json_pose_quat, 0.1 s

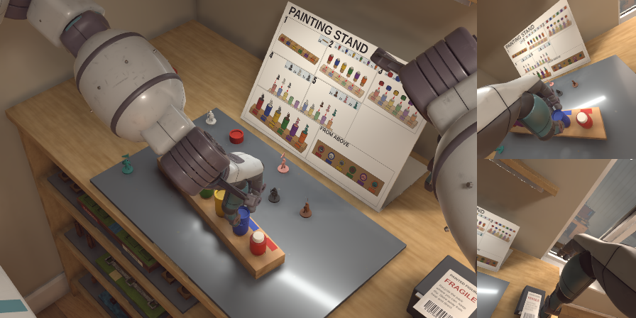R 704 -207 400, 12 1 -99, 99 -10 12, 119, tips 21 -14 152, 30 130 154, 6 130 155. L 562 119 101, -1 2 -100, -93 -36 0, 22, tips 22 -36 152, 33 -80 154, 9 -78 154. Camera 55 -473 997, 46 55 -70, 76 -65 0
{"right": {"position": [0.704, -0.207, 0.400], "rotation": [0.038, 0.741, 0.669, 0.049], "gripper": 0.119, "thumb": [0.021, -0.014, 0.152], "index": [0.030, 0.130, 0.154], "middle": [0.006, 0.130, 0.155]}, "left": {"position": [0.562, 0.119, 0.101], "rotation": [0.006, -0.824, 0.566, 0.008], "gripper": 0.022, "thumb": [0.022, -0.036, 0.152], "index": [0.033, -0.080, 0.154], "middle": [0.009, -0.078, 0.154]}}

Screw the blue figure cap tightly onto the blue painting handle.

{"right": {"position": [0.705, -0.207, 0.400], "rotation": [0.038, 0.741, 0.669, 0.048]}, "left": {"position": [0.561, 0.120, 0.096], "rotation": [-0.002, -0.650, 0.760, 0.003], "gripper": 0.007, "thumb": [0.024, -0.064, 0.143], "index": [0.031, -0.064, 0.150], "middle": [0.008, -0.063, 0.148]}}
